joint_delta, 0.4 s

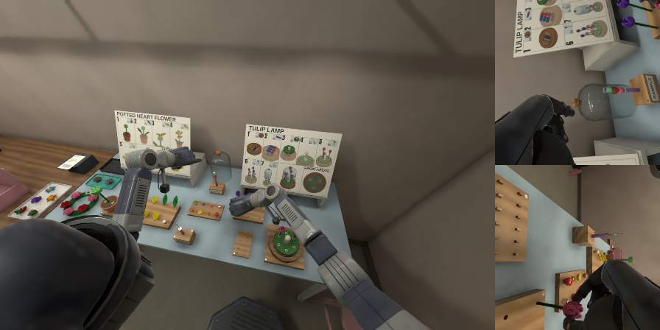R joints -17 43 -38 42 76 -59 -131, 475 204 887, 40 48 -78, -77 64 0, 9, tips 15 29 124, 15 63 125, 7 44 72, -10 41 64, -21 40 58. L joints 78 37 -52 95 51 -67 -77, 521 449 1055, 46 44 -77, -69 72 0, 72, tips 15 12 123, 16 -105 124, 6 -44 75, -10 -40 66, -22 -39 60. Torso joints 708. Base. Camera 111 28 1572, 67 22 -71, 32 -95 0

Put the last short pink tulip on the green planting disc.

R578467472652451439591491t501513497i502489497m500500495r500500496l500500496 L500500500502499499502499t500500500i500500500m500500500r500500500l501500500 B500500500
